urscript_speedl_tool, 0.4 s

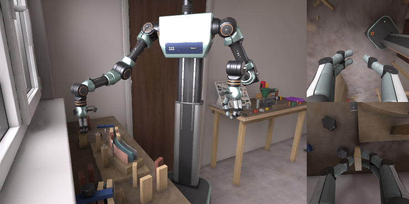R -396 421 1003, -1 100 0, 42 0 -91, 16, tips 0 -17 145, 12 16 147, -12 17 146. L 390 303 920, 0 100 1, -33 -1 94, 23, tips 0 21 145, 12 -19 146, -12 -19 146. Base. Camera 1320, 0 25 97, 100 1 0

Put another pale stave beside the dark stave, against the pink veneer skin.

speedl(in_tool([0.001, -0.001, 0.000, 0.00, 0.00, 0.00]), a=5) # right
rq_move(255) # right
set_thumb([0.000, 0.012, -0.003]) # right
set_index([0.000, -0.004, -0.001]) # right
set_middle([0.000, -0.007, -0.002]) # right
speedl(in_tool([0.000, 0.001, 0.000, 0.00, 0.00, 0.00]), a=5) # left
rq_move(206) # left
set_thumb([0.000, 0.000, 0.000]) # left
set_index([0.000, 0.000, 0.000]) # left
set_middle([0.000, 0.000, 0.000]) # left
set_base([0.000, 0.000, 0.000])
